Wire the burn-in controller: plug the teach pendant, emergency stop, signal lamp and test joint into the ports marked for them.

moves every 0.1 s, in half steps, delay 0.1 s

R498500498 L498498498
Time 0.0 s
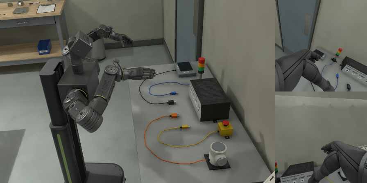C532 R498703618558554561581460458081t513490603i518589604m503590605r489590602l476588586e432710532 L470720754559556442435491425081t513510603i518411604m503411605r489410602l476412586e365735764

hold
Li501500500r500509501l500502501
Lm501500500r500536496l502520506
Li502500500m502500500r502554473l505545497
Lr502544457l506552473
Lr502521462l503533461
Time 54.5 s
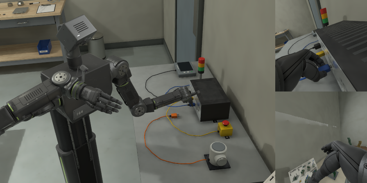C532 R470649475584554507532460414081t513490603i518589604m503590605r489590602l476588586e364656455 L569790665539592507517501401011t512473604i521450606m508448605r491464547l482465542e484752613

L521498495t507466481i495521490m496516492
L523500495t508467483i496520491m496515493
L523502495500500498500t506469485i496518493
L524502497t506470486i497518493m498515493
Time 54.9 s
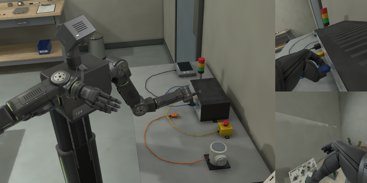C532 R470649476584553506532460414081t513490603i518589604m503590605r489590602l476588586e364656455 L570790664539592508518501402012t510473604i518449606m506448605r491464547l482465542e486751612

Li499519492
Lt507471486
L508500498500504500500t508472487i498518492m498515493
L498500500500506500500t508473487
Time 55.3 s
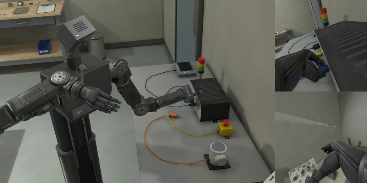C532 R470649476584554506532460414081t513490603i518589604m503590605r489590602l476588586e364656455 L571790664539592508519501402012t508472603i519449606m506447605r491464547l482465542e487751612

L492500502500508500500t508472487
L490500502t507470485i497519492m500516492
L490500502t507469484
Lt506468484i495519492m500516492
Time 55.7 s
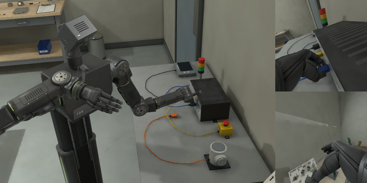C532 R471649475584554506532460414081t513490603i518589604m503590605r489590602l476588586e364656455 L570790665539592507516501401012t511473604i523449606m505448605r491464547l482465542e484752613

Lt504469485m499515493
L496498501500502500500t503470485m498514493
hold
Lt505469484m499515493
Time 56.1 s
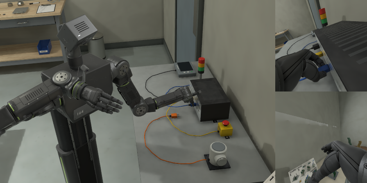C532 R471649475584554506532460414081t513490603i518589604m503590605r489590602l476588586e364656455 L570790665539592507515501401012t510473604i518449606m505448605r491464547l482465542e484752613

Lt504475489i499515494m500512495
L496500501t501491498i500505499m500504499
L500500500t500501500i500499500m499500500
Lt500501500i499498500m500499500
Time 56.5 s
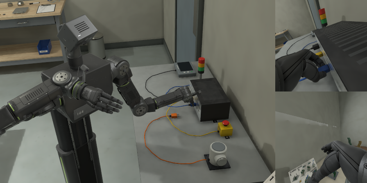C532 R471649475584554506532460414081t513490603i518589604m503590605r489590602l476588586e363656455 L570790665539592507515501401014t510474604i519449606m505448605r491464547l482465542e484752613

L498498500t500501500i499498500m500498500
L494486501t500501500i499498500m500497500
L488468501t500502500i500497500m500497500
L470448494500502498500t502508500i501492500m500492500r500501503l500501501e478510484
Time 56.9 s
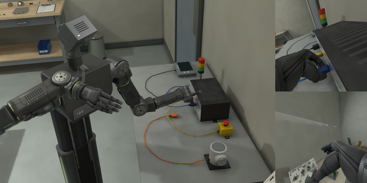C532 R471649475584554506532460414081t513490603i518589604m503590605r489590602l476588586e364656455 L570789665539592507515501401019t510476604i518446606m504445605r491464547l482465542e484752613

L448438487500504498500t502513500i501487500m500488500l500502504e461516474
L420458479500508498500t502510500i502490499m501491500r501502504l500501503
L399484471500510500500r500501505l501501505
L386510466500512500500t501501500e379516473
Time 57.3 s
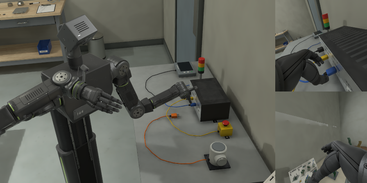C532 R471649475584554506532460414081t513490603i518589604m503590605r489590602l476588586e364656455 L561780662540591505512500401041t512487604i519434606m505434605r492466551l482467546e473755609

L384518464500514500500l501501503e362504498
L390530467500514500500r500500502e357490521
L401540471498512500500l500500501e366478534
L419544477498508500500e393474534
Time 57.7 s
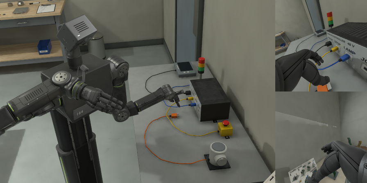C532 R470649475584554506532460414081t513490603i518589604m503590605r489590602l476588586e364656455 L540785656541591502503501400042t512488604i520434605m505433605r491466555l482468549e450755610

L438542481e421474532
L461530488498504500500e449480528
L478518495e470486523
Le487492515
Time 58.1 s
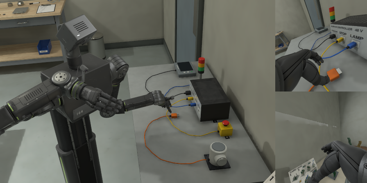C532 R470649475584554506532460414081t513490603i518589604m503590605r489590602l476588586e364656455 L532790653541591501501501400042t512488604i520434605m505433605r491466555l482467550e439751615

L496504501
hold
hold
hold
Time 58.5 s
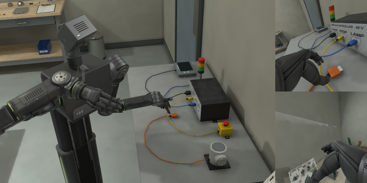C532 R470649475584554506532460414081t513490603i518589604m503590605r489590602l476588586e364656455 L531791653541591500500500400042t512488604i520434605m505433605r491466555l482467550e438750616

hold
hold
L500500502
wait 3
L509508502e508502508
L518516500e518502518
L531528499e527500529
L534538499e531498536
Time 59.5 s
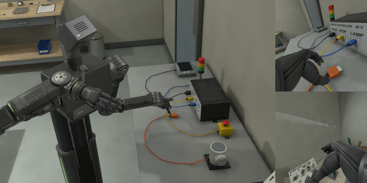C532 R470649475584554506532460414081t513490603i518589604m503590605r489590602l476588586e364656455 L534793653541591500501500400042t512488604i520434605m505433605r491466555l482467550e441751618

L529540502e529496537
L519538502e522498524
L511528502
L504520501
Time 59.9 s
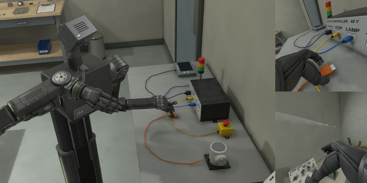C532 R471649475584554506532460414081t513490603i518589604m503590605r489590602l476588586e364656455 L538799653541591500501500400042t512488604i520434605m505433605r491466555l482467550e445750622

hold
hold
L498500500
Lt500497500i500502500m500503500
Lt500495500i500505500m500505500
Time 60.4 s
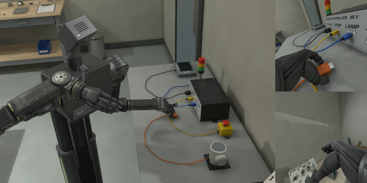C532 R471649475584554506532460414081t513490603i518589604m503590605r489590602l476588586e364656455 L538801653541591500500500400041t512487604i520434605m505434605r491466555l482467550e445751622

Lm500505500
Lt500496500i500504500m500506500
Lt500496500i500504500m500505500
Lt500496500i500504500m500504500
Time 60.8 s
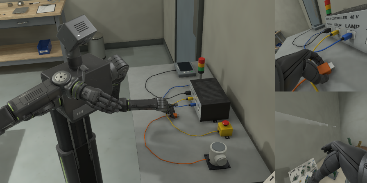C532 R471649475584554506532460414081t513490603i518589604m503590605r489590602l476588586e364656455 L538801653541591500500500400030t512482604i520439605m505441606r491466555l482467550e445751622

Lt500496500i500504500m500501500
Lt501486497i499505499m500507497r500500499
Lt503472490i499512497m499515494r500500497l500500498
Lt504466485i498516495m499518492l501500498
Lt503470488i498514495m499516493
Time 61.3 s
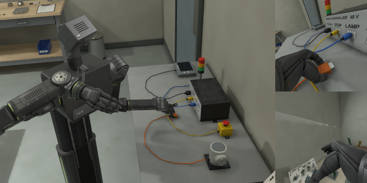C532 R471649475584554506532460414081t513490603i518589604m503590605r489590602l476588586e364656455 L538801653541591500500500400025t513479604i520442605m505442605r491466554l482467549e445751622

Lt503472489i498515495m499517493r500500498l501499498
Lt502476492i499513497m499515495r500500498
Lt501481494i500510498m500512496r500500498l500500498
Lt501485496i500508498m500510497r500500498l500500498
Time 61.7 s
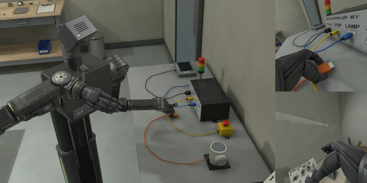C532 R471649475584554506532460414081t513490603i518589604m503590605r489590602l476588586e364656455 L538801653541591500500500400024t513479604i520442605m505442605r492466551l483467546e445751622

Lt500489498i499506499m500508498r500500498
L502498500t500493498i499503499m500506498r500499498l500500498
L512488499t500494499i500502500m500504499l500499499
L525472494t500495499i500501500
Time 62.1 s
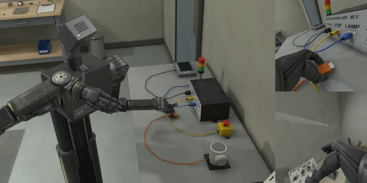C532 R470649475584554506532460414081t513490603i518589604m503590605r489590602l476588586e364656455 L539801652541591500500500400026t512481605i520442605m506443606r492466549l482466544e446751622

L543448489500498500500t500491498i500503499m499505498r500499500l500499501
L559432479500494500500t501486497i499505499m499507498
L582442474500488502500t501485496i499506498m500508497r500499499l500500499e592512492
L602468469500484502500t501481495i499508498m500510496
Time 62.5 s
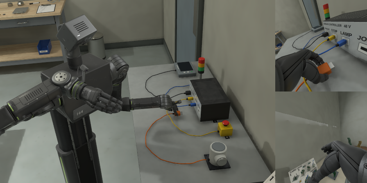C532 R470649475584554506532460414081t513490603i518589604m503590605r489590602l476588586e364656455 L548791649541591502503500400026t512480604i520442605m505442606r492465549l482466544e455752622

L602490480l500499499
L586496491r500499499l500499499e595502475
L558496502500498500500e562500476
L531496503e536502476
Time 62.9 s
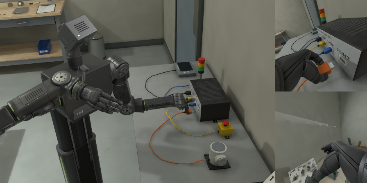C532 R471649475584554506532460414081t513490603i518589604m503590605r489590602l476588586e364656455 L563790647539592504509500400025t512480604i520443605m506443605r492464548l482465543e472753618

hold
hold
hold
Lt502483496
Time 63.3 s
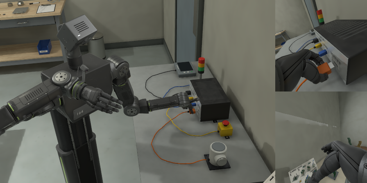C532 R471649475584554506532460414081t513490603i518589604m503590605r489590602l476588586e364656455 L566790647540592504509500400025t512480604i520443605m506443605r492464547l481465543e474753616

L500500500
hold
L502498502499500504500i500506499m499509497
L506498501497500507500t501484496e520500487
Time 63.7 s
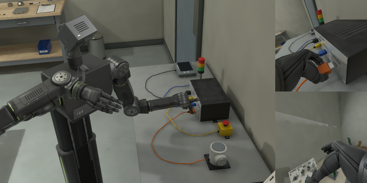C532 R471649475584554506532460414081t513490603i518589604m503590605r489590602l476588586e364656455 L566790647539592504509500400025t512480605i520443605m505443605r492464547l481465543e475753616

L511498502497500507500t501485496m500508497e524500480
L511500502t501487497i499506499m500508498e519502475
L509500502t501488497i499505499m500507498e516502478
L509498502i499504499e514502479
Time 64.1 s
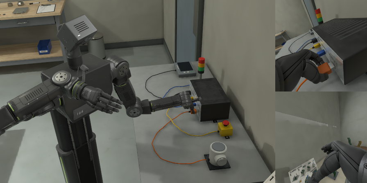C532 R471649475584554506532460414081t513490603i518589604m503590605r489590602l476588586e364656455 L568790647536593503509499400025t512480605i520442605m506442606r492464547l481465543e478753612

L508498500t501490498m500506498e514500480
L508498500t501491498e514500480
Lt501490498m500507498
Lt501488498i500505499
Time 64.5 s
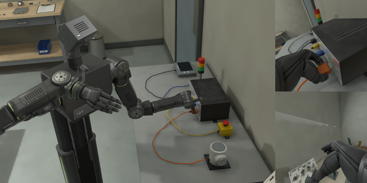C532 R470649475584554506532460414081t513490603i518589604m503590605r489590602l476588586e364656455 L569790647536593503509499400026t512481604i520442605m506442606r492464547l481465543e480754609

Lt501487497m499508497
hold
Lt501488497
Lt502485496i499506498m500509497
L504498501t503473490i499513496m500515494r500501501l501501501
L508498500500498500500t505462481i498519493m499521490
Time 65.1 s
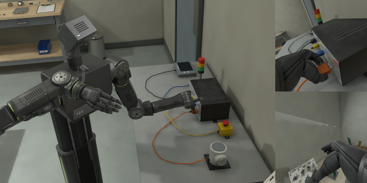C532 R470649475584554506532460414081t513490603i518589604m503590605r489590602l476588586e364656455 L569790647536593503509500400024t512479604i520442605m505443606r492464548l482465543e481754609

L514498499t506462481
L518498496500494500500t506462481i498520493m500522489r499499499l500499500e524496480
L520498496500494500500l500499499e527496474
L520500496500494498500m505521490e528494469
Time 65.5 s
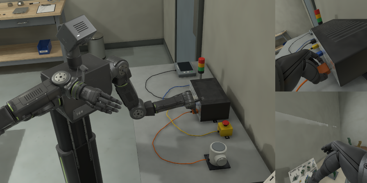C532 R470649475584554506532460414081t513490603i518589604m503590605r489590602l476588586e364656455 L571790647535593504513500401024t510479604i520442605m498444605r491464547l482465543e484753606

L520500496500494498500t507463482m506520491e527494474
L522500497t507465484i498519494m505520491e525494476
L521500495500496498500t507467486i498517495m503519492e526494478
L521502495t507469487i498516495m502519492e522494481
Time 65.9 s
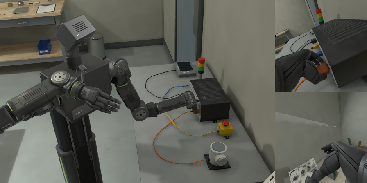C532 R470649476584554506532460414081t513490603i518589604m503590605r489590602l476588586e364656455 L573790647535593505516500401024t508477604i521442605m506441606r491464547l482465543e487752602

L519500494t507472489m499519493e517494486
L515500495t507474490i498515496m498518493
L508500498500506500500t508475491i498515496m499518493
L498502502500512500500t508474490m501519492
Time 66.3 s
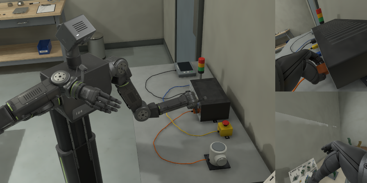C532 R470649476584554506532460414081t513490603i518589604m503590605r489590602l476588586e364656455 L573790647535593505516500401024t507477603i520441605m504440606r491464547l482465543e488752601

L493502504500514500500t508472489i498517495m500520492
L489500505500512498500t507470488
L491500504t506469487i498518495m499520492
Lt505468486i498518494
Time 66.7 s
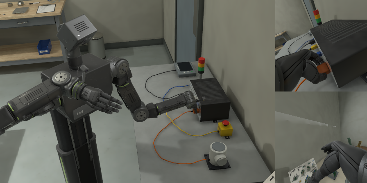C532 R471649475584554506532460414081t513490603i518589604m503590605r489590602l476588586e363656455 L572790647536593503509500400024t510478604i520442605m504442606r491464547l482465543e485753602

hold
Lt504469487i497516495m500518493
Lt503469487
Lt502476492i498512497m500513495
L498500502t500492498i500504499m500505498
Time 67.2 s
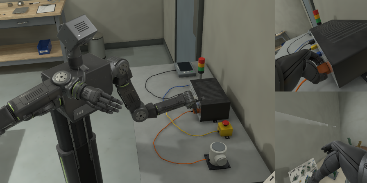C532 R471649475584554506532460414081t513490603i518589604m503590605r489590602l476588586e363656455 L572790647536593503509500400024t510479604i520442605m505442606r491464547l482465543e484753602

L500500502t500501500i501500500m499500500
Lt500501500i501499500m499499500
L500498502t500501500i500498500m500498500
L496486501t500501500i500497500m500497500
L492470500t500502500i500496500m500496500
